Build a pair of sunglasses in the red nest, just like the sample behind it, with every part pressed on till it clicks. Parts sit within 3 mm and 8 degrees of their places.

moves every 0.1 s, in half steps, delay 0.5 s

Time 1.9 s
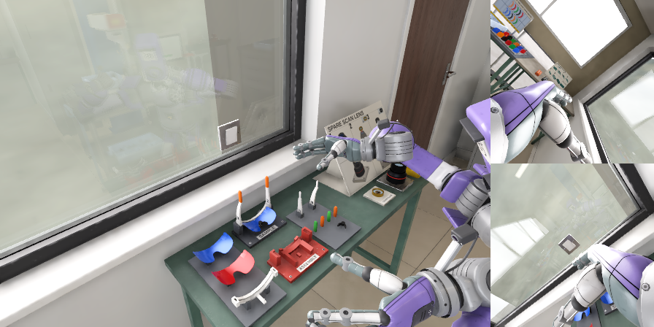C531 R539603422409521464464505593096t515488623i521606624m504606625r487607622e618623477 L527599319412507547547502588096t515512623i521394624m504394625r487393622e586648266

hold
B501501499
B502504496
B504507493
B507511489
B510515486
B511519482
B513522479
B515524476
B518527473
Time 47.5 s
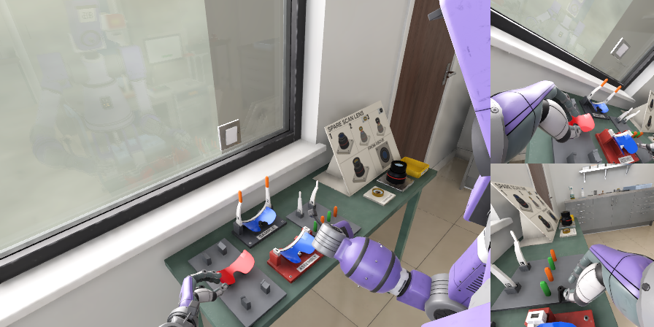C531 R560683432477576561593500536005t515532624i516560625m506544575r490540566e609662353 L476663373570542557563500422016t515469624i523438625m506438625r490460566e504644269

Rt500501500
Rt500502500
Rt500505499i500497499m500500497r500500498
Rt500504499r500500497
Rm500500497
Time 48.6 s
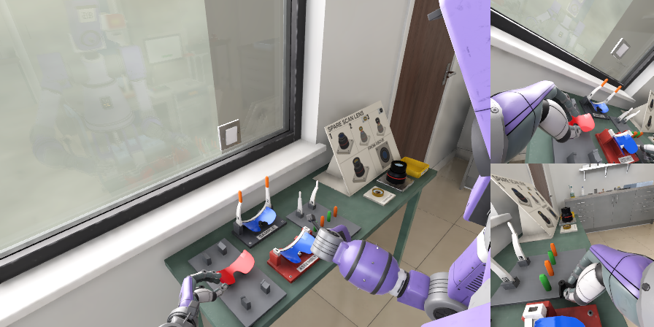C531 R560688433476575561593500536003t515532624i516557624m506544572r490540563e609662354 L476663373570542557563500422016t515469624i523438625m506438625r490460566e504644269

R500478500t499499502i499503502m500500507r500499507
R500486500i499501502m500500507
Rt500503501i500497501
Rt500505500i500495500
Rt500505500i501494499
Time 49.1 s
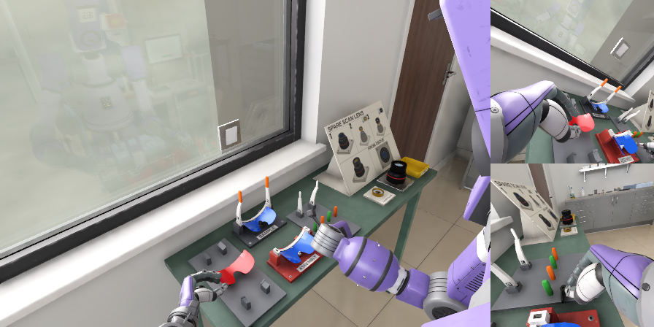C531 R560683434477575561593500536000t516539622i517554623m506544567r490541559e608662354 L476663373570542557563500422016t515469624i523438625m506438625r490460566e504644269

Rt500501499i500496499
Rt500505498i501493498m500500499r500500499
Rt501507498i502492498m500500498r500500498
Rt501503499i501497499m500500499
Rt500497500i499504500r500500501
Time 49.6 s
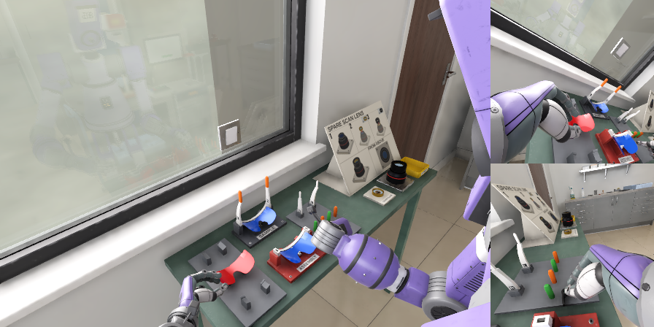C531 R560681434477575561593500536000t515540624i516554626m506544574r490540566e608662355 L476663373570542557563500422016t515469624i523438625m506438625r490460566e504644269

Rt500493500i498509500m500500502
hold
hold
Rt500498500
hold
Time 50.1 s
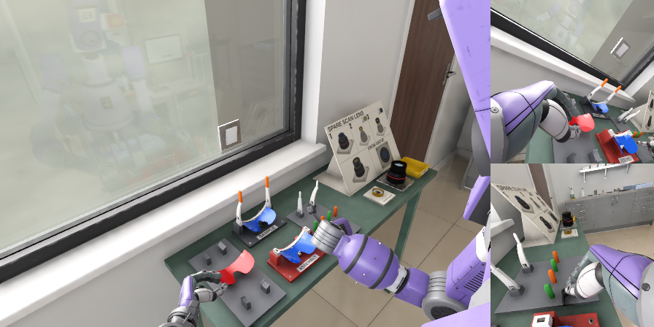C531 R560681434477575561593500536000t515540624i517552626m506544573r490540564e608662355 L476663373570542557563500422016t515469624i523438625m506438625r490460566e504644269

R500502500
R500510500
R500518500500502500500
R498522498
R498522498500502500500
R500522498
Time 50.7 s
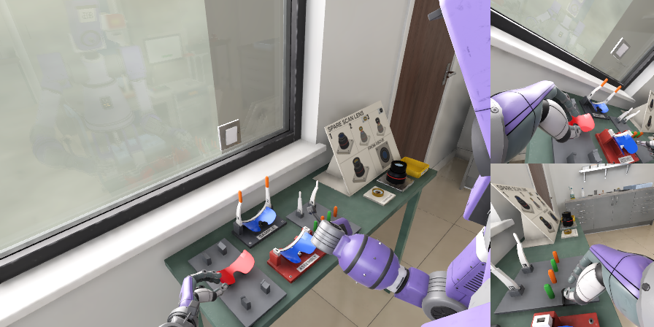C531 R560681434477575561593500536004t515534624i516560626m506544575r490540566e608662355 L476663373570542557563500422016t515469624i523438625m506438625r490460566e504644269

R500520500
R500512500
R500504500
hold
hold
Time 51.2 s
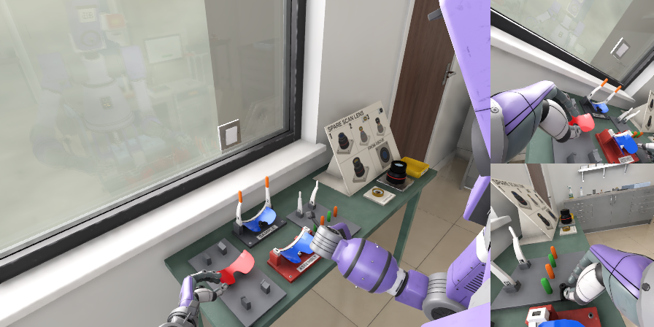C531 R560686433477575562594500534004t515533624i516560626m506544575r490540566e608662354 L476663373570542557563500422016t515469624i523438625m506438625r490460566e504644269

R500504500496506501500i500501500
R500504500493510503500t499499501
R498502500493514505500
R500502500491516507500t498499501
R500504500491514507500t498499500
R500504500493510505500i499502500
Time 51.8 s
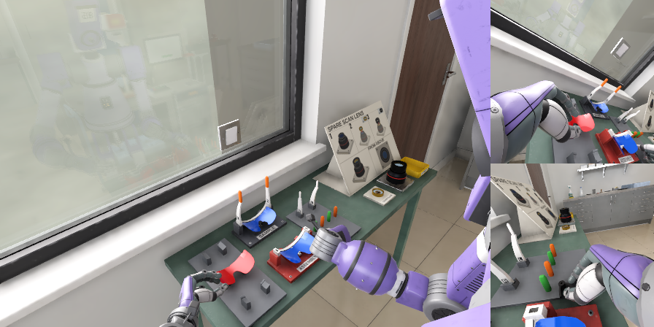C531 R560688433478575562594500534003t516534624i516560626m506544575r490540566e608662353 L476663373570542557563500422016t515469624i523438625m506438625r490460566e504644269

hold
hold
hold
R500502498t500504500i499500501
R500502500500500500500t501506500i500498501
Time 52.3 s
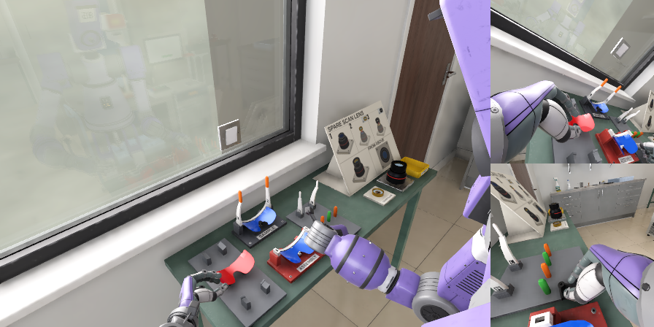C531 R560688434481578560597507522004t514533625i516560625m506544575r490540566e602661354 L476663373570542557563500422016t515469624i523438625m506438625r490460566e504644269

R500502500t501506500i500497501
Rt501506500i501495500
Rt500506500i500494500
Rt500502499
Rt501506498i501494498m500500499r500500499
Rt501510496i502490496m500500497r500500497
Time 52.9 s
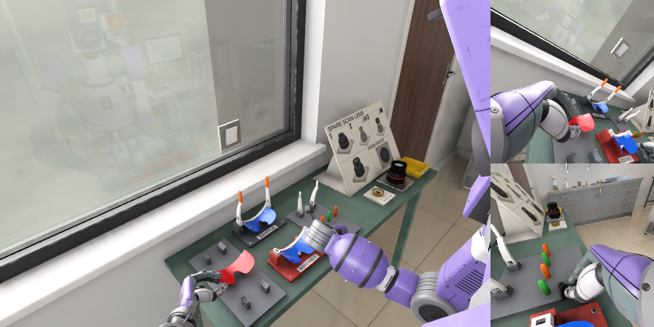C531 R560687434481578560598508520000t515537625i516558626m506544575r490540566e601661354 L476663373570542557563500422016t515469624i523438625m506438625r490460566e504644269

Rt501513495i502489495
Rt501511496i501491496m500500497r500500497
Rt501509497i501492497m500500497r500500497
Ri502490496m500500497
R500500500t502511496i502489496m500500497r500500497
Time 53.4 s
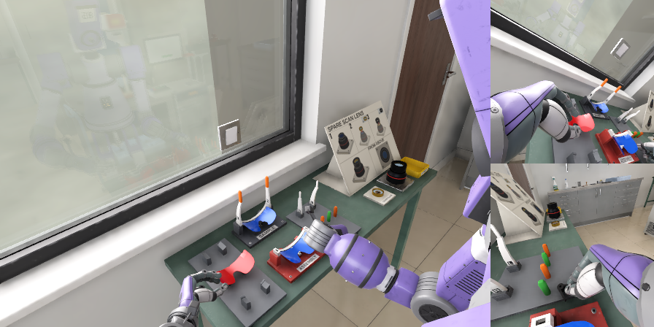C531 R560687434481578560598508520000t515540625i516554626m506544574r490540566e601661354 L476663373570542557563500422016t515469624i523438625m506438625r490460566e504644269

R500498500m500500497r500501497
R500494500t501507497i501492497m500500497
R500490500t501504499i501495498m500500497r500501498
R500488500r500501499
R500486500m500500499r500501500
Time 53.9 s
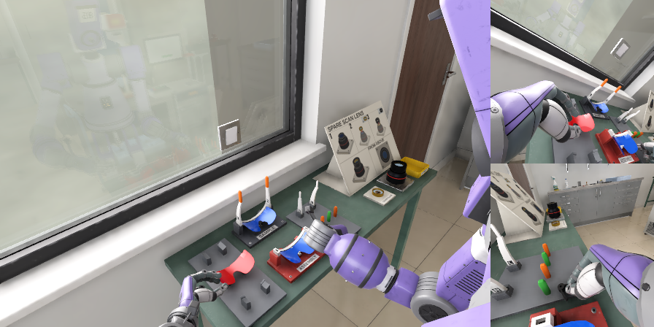C531 R560688434481578560598508520000t515541624i517555626m506544569r490540561e601661354 L476663373570542557563500422016t515469624i523438625m506438625r490460566e504644269

R500484500m500500501r500500501
R500484500
R500486500
hold
hold
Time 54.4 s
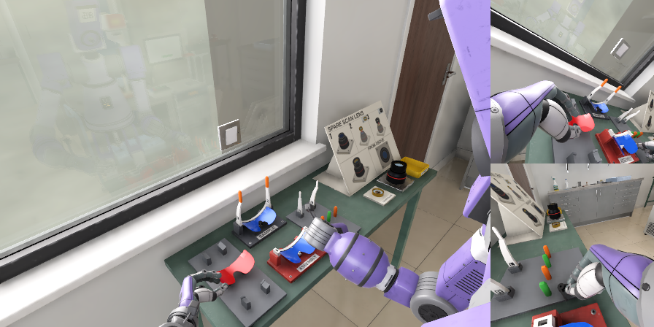C531 R560685433481578560598508521000t515541624i517555625m506544565r490542558e601661354 L476663373570542557563500422016t515469624i523438625m506438625r490460566e504644269

hold
R504498501504490490500e519502509
R508496503507480483500
R512494504510470475500
R512492502513464470500
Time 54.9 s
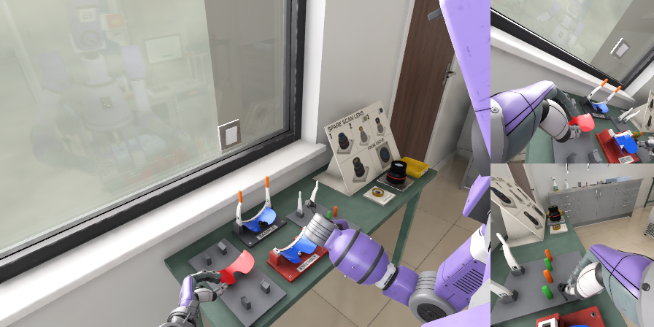C531 R560682433481578560598508521000t515541624i517555625m506544566r490542559e600661354 L476663373570542557563500422016t515469624i523438625m506438625r490460566e504644269

R514492502513462468500
R514494502513464470500
R512494502515464468500
R512496502515464468500e565494522
R512498502515464468500
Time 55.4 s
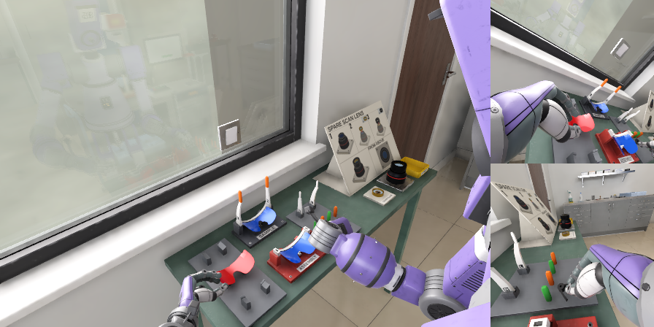C531 R562681434482577561593492537000t515541624i517555625m506544566r490542559e607662356 L476663373570542557563500422016t515469624i523438625m506438625r490460566e504644269

R512498504517466468500m500500501r500500501
R510498502519464467500
R510502502519466467500
R510502502519466467500t502505498
R508502501519468467500t502506498i501494498
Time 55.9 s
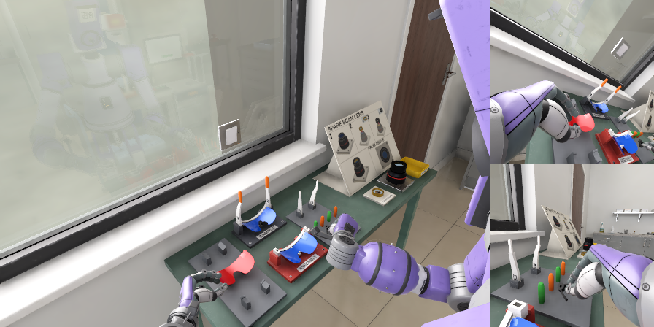C531 R565679435484574565568460562000t515541624i517555625m506544566r490542559e624662359 L476663373570542557563500422016t515469624i523438625m506438625r490460566e504644269

R508502501521468467500t501505498i500495498e549470536
R508502501521470467500i500494498
R508502501522470465500i500495499
R506502499522470463500
R506502499524472465500
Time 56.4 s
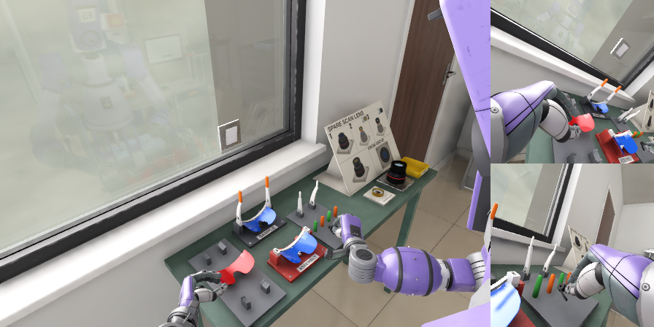C531 R568679435485567572529433568000t515541624i517555625m506544567r490542560e640657365 L476663373570542557563500422016t515469624i523438625m506438625r490460566e504644269

R506502501524472465500
R506504501524474463500
R506502501524476461500
R504502501524478461500
R502502500526478462500
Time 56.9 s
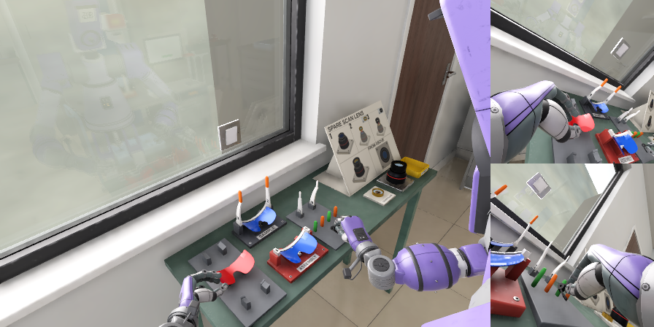C531 R569679436484557581485418555000t515541624i516555626m506544567r490542560e651649374 L476663373570542557563500422016t515469624i523438625m506438625r490460566e504644269

R502504498526480464500e512470530
R504504501526480462500
R504504501527482460500
R502506500527486460500
R502508500527486458500
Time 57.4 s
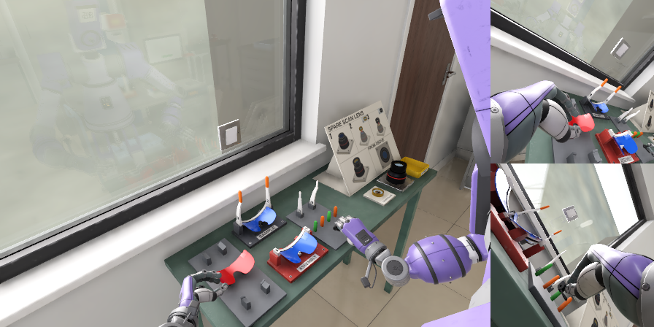C531 R571679436483543588446421528000t515541624i516555626m506544567r490542560e658641381 L476663373570542557563500422016t515469624i523438625m506438625r490460566e504644269

R502508500527488460500
R500510500528490460500
R500514500528492460500
R502514500528492460500
R502514498528492460500
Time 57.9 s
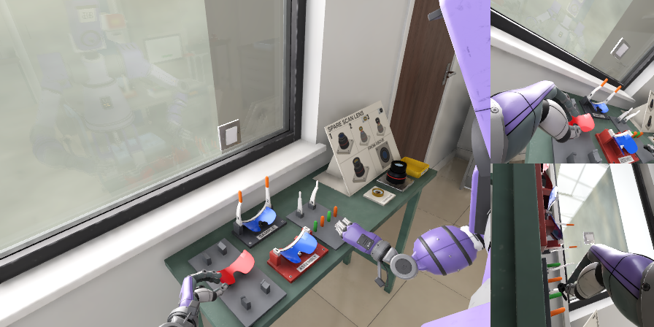C531 R571680436481527594417444500000t515541624i516555626m506544567r490542560e661634388 L476663373570542557563500422016t515469624i523438625m506438625r490460566e504644269

R500514500523494467500
R500514500516496476500
R500514500508498487500
R500512500t501504499i501494498
hold
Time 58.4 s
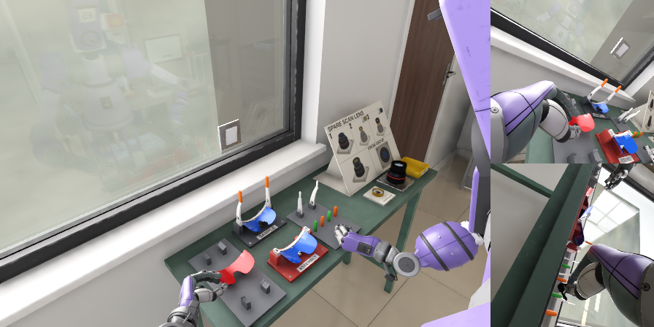C531 R572682436480509598403483482000t515541624i516555626m506544567r490542560e661631390 L476663373570542557563500422016t515469624i523438625m506438625r490460566e504644269

R500502500500500500500
hold
hold
Rt501504499i501496499
Rt500501500i500499500
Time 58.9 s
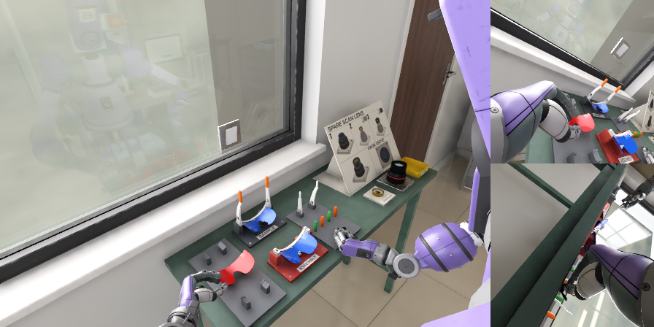C531 R572686436478502598402500478000t515540624i516555626m506544567r490542560e661632390 L476663373570542557563500422016t515469624i523438625m506438625r490460566e504644269

Rt500499500i500501500
Rt500498500i500501500
Rt500498500i500502500
Rt500497500i499503500
Rt500496500i499504500m500500501r500500501
Rt500496500m500499503r500499503
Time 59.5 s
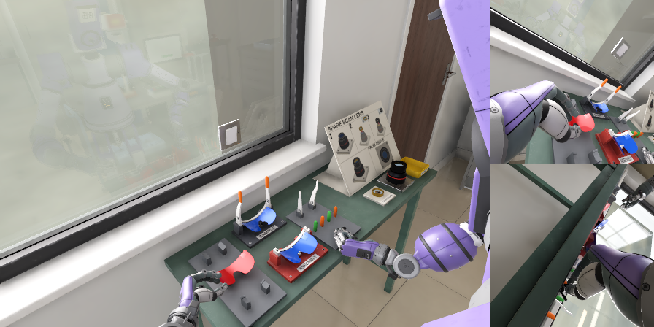C531 R572686436478502598402500478000t515540625i516555626m506544567r490542560e660632390 L476663373570542557563500422016t515469624i523438625m506438625r490460566e504644269

Rm500498504r500499505
Rm500500505
Rm500500502r500500503
Rm500500502r500500502
Rm500500502
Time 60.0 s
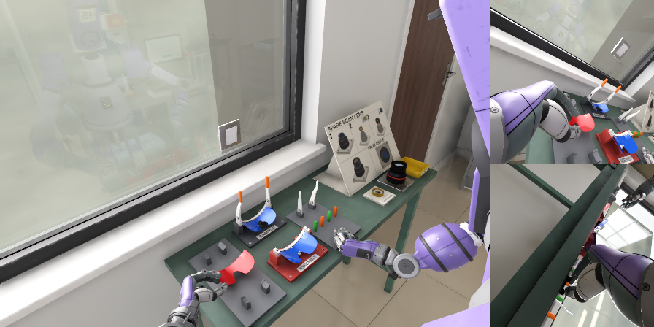C531 R572686436478502598402500478001t515535624i516559626m507544568r490542560e661632390 L476663373570542557563500422016t515469624i523438625m506438625r490460566e504644269

hold
R498500498
R500498488
R503496478
R506490477497500504500
R505482481492502511500
R502470486482504522500
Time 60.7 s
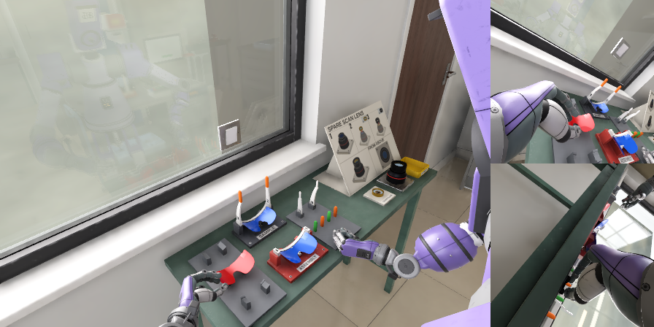C531 R572686436478502598402500478003t515534624i515560626m507543574r490541566e661632390 L476663373570542557563500422016t515469624i523438625m506438625r490460566e504644269

R501458492473504532500
R503450492468506539500
R505446495468506539500
R503456496473506532500
R500470498482504524500e502484510
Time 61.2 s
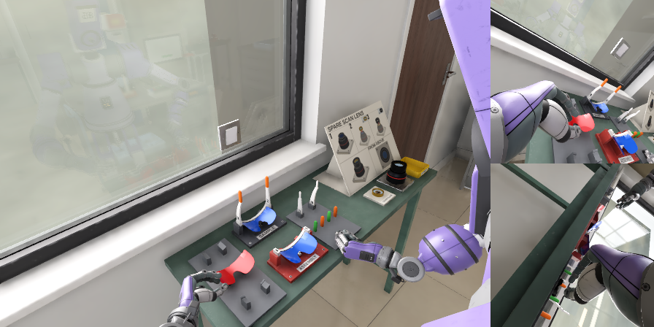C531 R573684431479504598402496479003t515534624i515560626m507543574r490541566e662631389 L476663373570542557563500422016t515469624i523438625m506438625r490460566e504644269

R500484498490502515500
R500494500
hold
hold
hold
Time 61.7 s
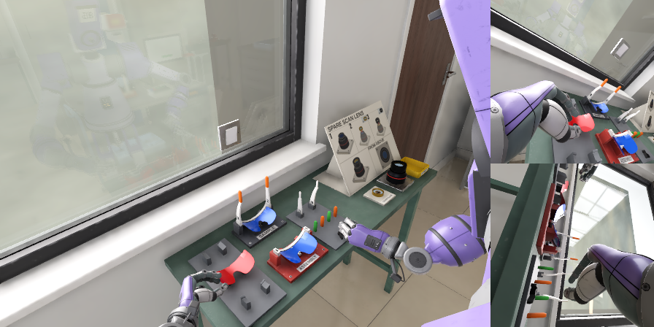C531 R573672429479523595409461490003t515534624i515560626m507543574r490541566e666624391 L476663373570542557563500422016t515469624i523438625m506438625r490460566e504644269

Rt500495501i500507501m499500504
Rt500481503i499522502m499502520
Rt500466501i504534501m498523542
Rt500461498i505535498m500555545
Rt500471496i506525496m501558529
Ri506512497m502538508
Rm501517499
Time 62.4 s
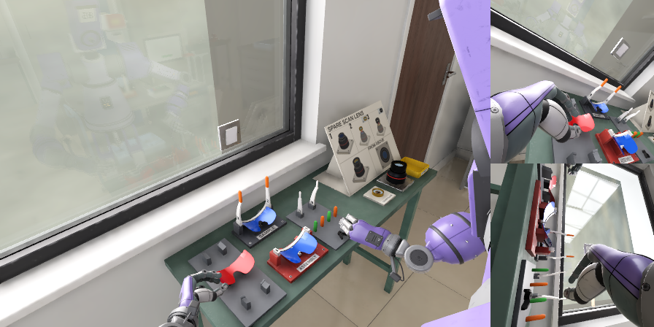C531 R573670429478526594411455492005t515533625i515561626m506543575r490541566e666623392 L476663373570542557563500422016t515469624i523438625m506438625r490460566e504644269

hold
Rt500502501i500497501m500497500
R500498500492504501500t500508501i500491501m500488500
R502496502482506499500t500513501i500488500m500487500
R501492506474508500500t500514501i500489500m500488500
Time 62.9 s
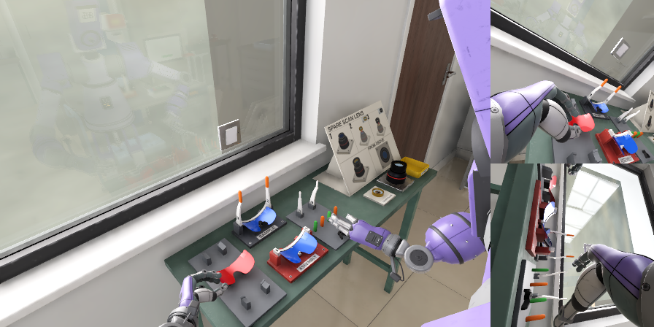C531 R573670429478526594411455492096t515489623i521604625m506600626r490541566e666623392 L476663373570542557563500422016t515469624i523438625m506438625r490460566e504644269

R501490508468510499500i500490499m500488500
R501492506464510498500i500488500m500488500
R501492506464510500500t500502498i500488500m500488500
R501492508464510500500t500507499i500487500m500488500
R500492510464510500500t500510500i500488500m500488500
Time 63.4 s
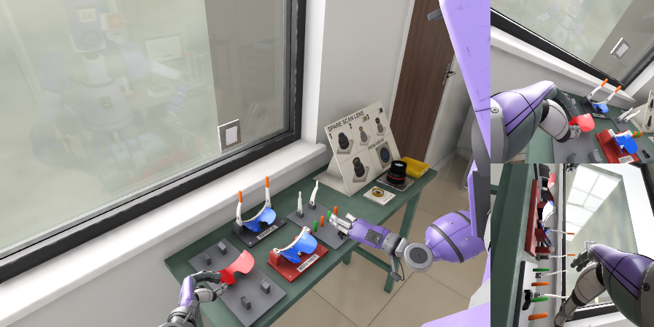C531 R574670429481532593411454497087t515494624i524596626m506595625r490541566e667622393 L476663373570542557563500422016t515469624i523438625m506438625r490460566e504644269

R500494510465510501500t500511500i500489500m500494500
R500496510464512498500t500511500i500495500m500495500
R498500510464512498500t500511500i500497500m500497500
R498502512464510500500t501500500m500499500
R498506514464510500500t501511498i499493499m500493498r500500499
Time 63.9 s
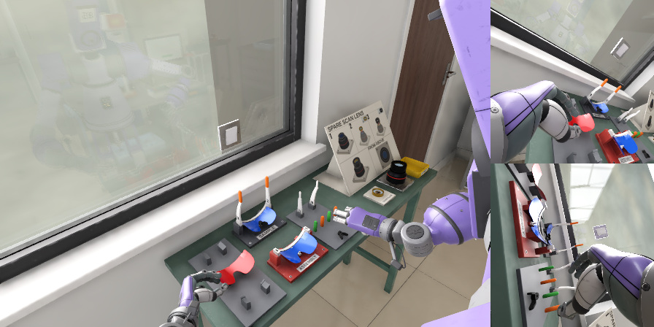C531 R574669431489561579412457520056t515506624i524578625m506577625r490541566e667612398 L476663373570542557563500422016t515469624i523438625m506438625r490460566e504644269

R496508516464510500500t500502500i500499500m500499500r500499500
R496514514464510498500t500505500
R496516516464510498500t500510498i500497499m500497499r500500499
R494516515464512500500t500501500i500502500m500501500r500501500
R493518517464512500500
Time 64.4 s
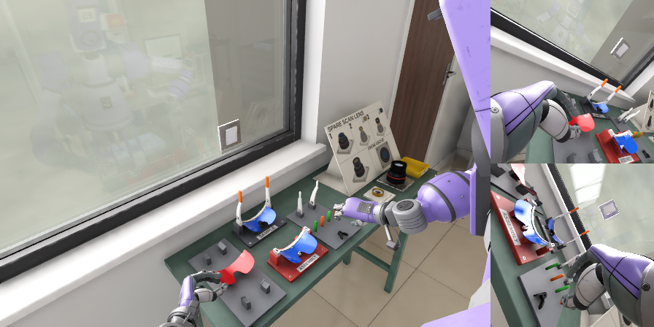C531 R574669433495583555415468542032t515521625i524568625m506568625r490541566e665603404 L476663373570542557563500422016t515469624i523438625m506438625r490460566e504644269

R494524515464510500500r500500501
R494526513466510499500m500502501
R496528510476506500500
R497526504490502500500
R500516500
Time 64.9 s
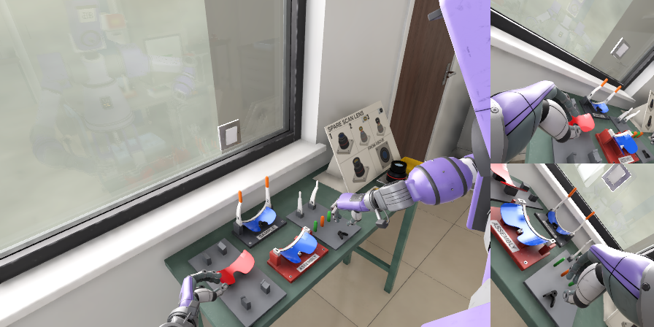C531 R573673436499597525420485558018t516531623i523564625m506564624r490540565e663601406 L476663373570542557563500422016t515469624i523438625m506438625r490460566e504644269

R500506500
hold
hold
R500512500500502500500
R500526500
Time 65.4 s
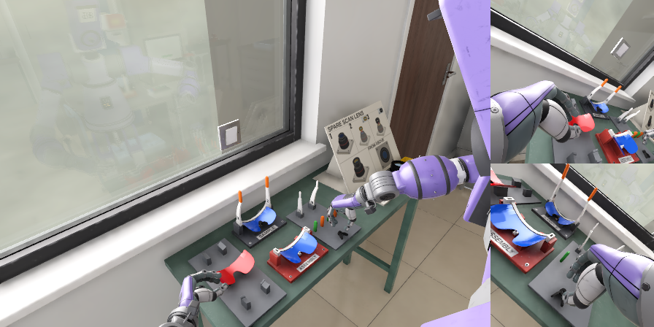C531 R572681438500600500424500566026t515526624i523568625m506568625r490540566e660607406 L476663373570543557563500422016t515469624i523438625m506438625r490460566e504644269

R500530500498502500500
R500528500
R500518500
hold
hold
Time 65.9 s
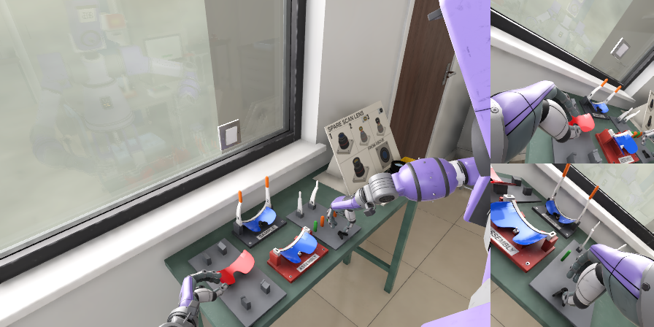C531 R572682438500600500425500566026t515526624i523568625m506568625r490540566e660608406 L476663373570542557563500422016t515469624i523438625m506438625r490460566e504644269

hold
hold
Rt500502500i500498500m500497500
R500502502t500505500i500496500m500495500
hold
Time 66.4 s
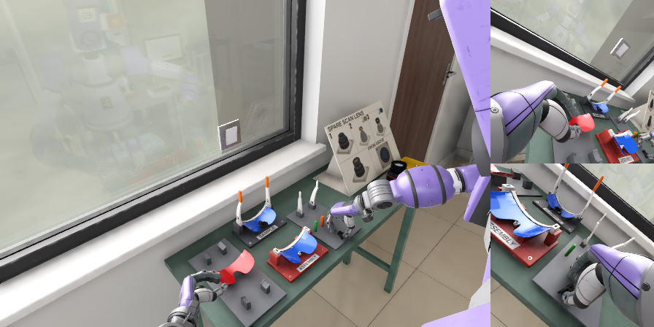C531 R572687438500600500425500567026t515526624i523568625m506567625r490540566e659613405 L476663373570542557563500422016t515469624i523438625m506438625r490460566e504644269

Rt500504500i500496500m500495500
Rt500504500i500496500m500495500
Rt500504500i500496500m500495500
Rt500505500i500496500m500495500
Rt500505500i500496500m500495500
Rt500506500i500495500m500495500
Rt500502499i500495500m500500499
Ri500495500m500501499
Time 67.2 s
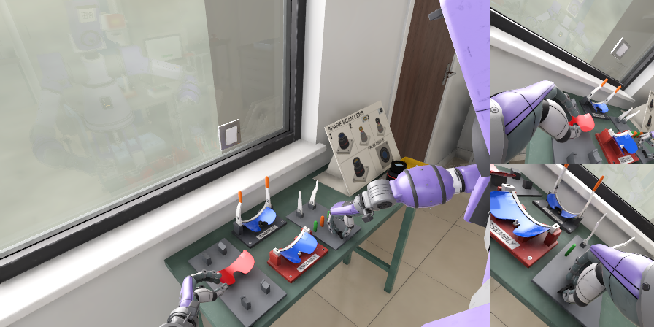C531 R572687438500600499425501567017t515530624i523562625m506560625r490540566e658613405 L476663373570542557563500422016t515469624i523438625m506438625r490460566e504644269

Ri500495500
Rt500506499i500500499m500498500
Rt500509498i499500499m500496499r500500497
R500500500
R500480500t500507498i499498499r500500497
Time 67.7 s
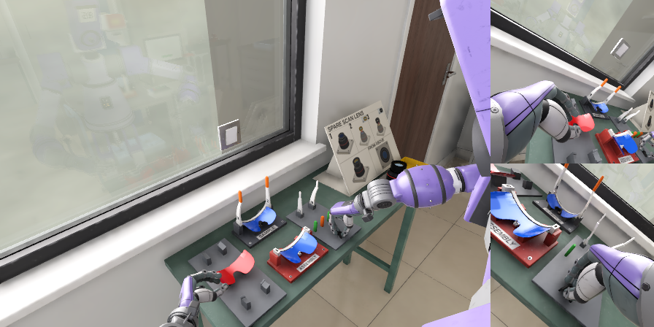C531 R572687438500600499425501567008t515532625i524556625m506555626r490540566e658612405 L476663373570542557563500422016t515469624i523438625m506438625r490460566e504644269

R496458497r500500497
R484446487t500505499m500495498
R469448475500498502500
R453452462500496502500r500501498
R440458454500496502500
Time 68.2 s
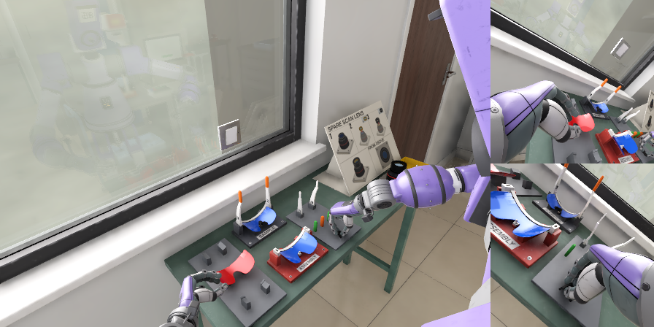C531 R572687438500600499425501567005t516535624i523554625m506556626r490540564e658613405 L476663373570542557563500422016t515469624i523438625m506438625r490460566e504644269

R431472451498496502500
R424486452498496502500
R420498453500496502500e428564497
R422504454500496500500
R426518458500496500500
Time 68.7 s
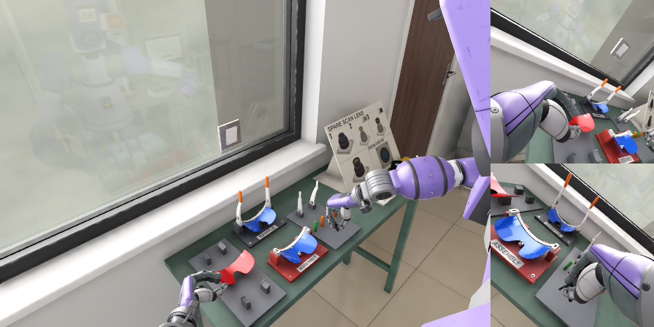C531 R566675433499600500425500566006t516534625i523554625m507556625r490541561e658610407 L476663373570542557563500422016t515469624i523438625m506438625r490460566e504644269

R435534464500496502500t500506498i500499500
R453538475
R476532488
R490520496
R498508498
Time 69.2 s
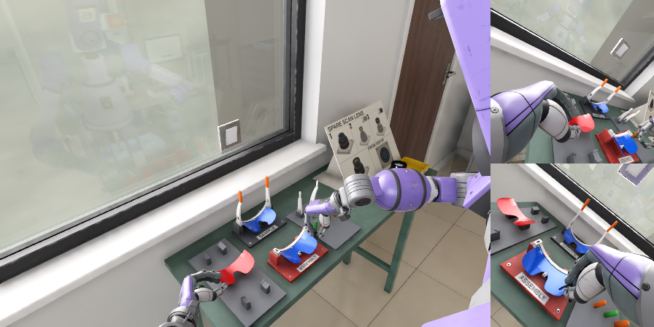C531 R545671421498600499422500563006t516534625i523554625m507556625r490541559e641626406 L476663373570543557563500422016t515469624i523438625m506438625r490460566e504644269

hold
R500500500
hold
R500502500505502497500
R500504500507504493500
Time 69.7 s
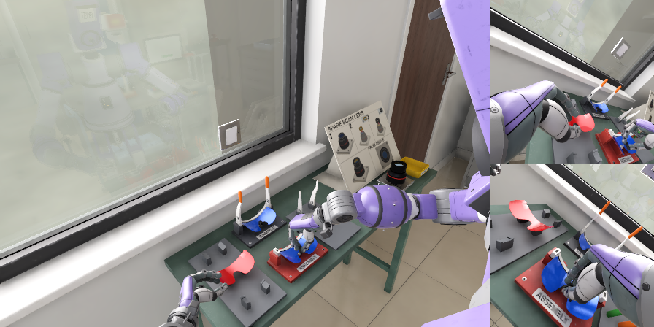C531 R534679415498600498421499562006t516535624i523554625m507556626r490541559e630635403 L476663373570542557563500422016t515469624i523438625m506438625r490460566e504644269

R500508500
R500512500502502498500
R500512498
R500510498
R500506500
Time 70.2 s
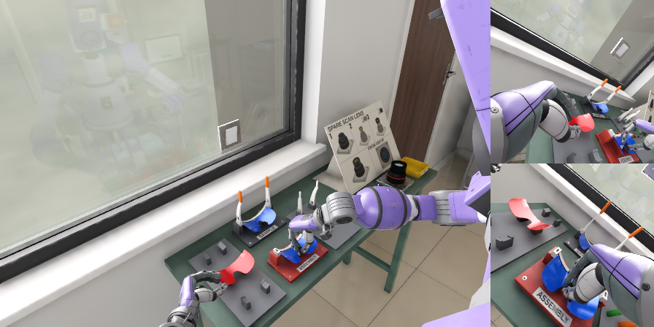C531 R534680415499600501422499562006t516534624i523554625m507556626r490541559e630636402 L476663373570542557563500422016t515469624i523438625m506438625r490460566e504644269

hold
hold
Rt499504499i500499500m499496498
Rt500502500m500499500
Rt500499500i500501500m500501500
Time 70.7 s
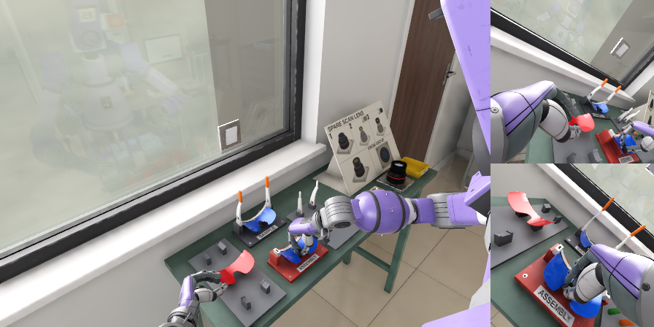C531 R534682415501600502423499563006t516534624i523554625m507556626r490541559e629637401 L476663373570542557563500422016t515469624i523438625m506438625r490460566e504644269

Rt500499500i500502500
Rt500498500i500503500m500502500
Rt500498500i500503500m500503500
Rt500496500i500504500m500504500
Rt500498500i500505500m500505500r500499502
Rt499500500r500499504
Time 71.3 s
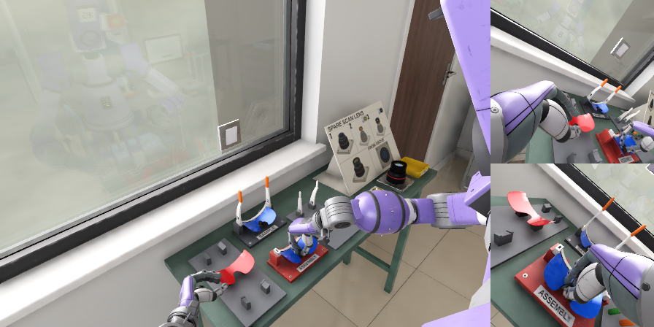C531 R534682415501600502423499563007t516533625i524554625m506557626r490541559e629637401 L476663373570542557563500422016t515469624i523438625m506438625r490460566e504644269

Ri500503500r500499505
R500498500m500500499r500500504
R498484502
R495472503
R488478510498500502500r500500501
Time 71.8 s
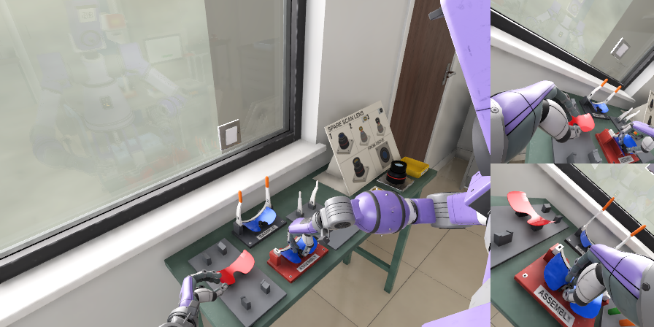C531 R534682415501600502423499563016t516530625i523560625m507561626r490541560e629637401 L476663373570542557563500422016t515469624i523438625m506438625r490460566e504644269

R483492518496498501500
R486498514
R495500505498500500500
R500500500
hold
